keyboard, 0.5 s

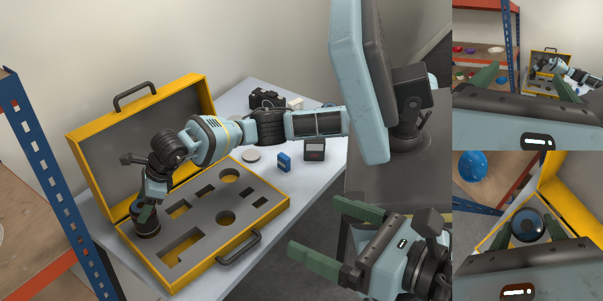R -293 840 779, -49 87 -10, -18 1 98, 67. L 87 473 386, -78 9 61, 62 17 77, 110. Base. Camera 961, -6 65 76, 100 8 0

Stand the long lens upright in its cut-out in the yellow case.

R> f10 s1 x10
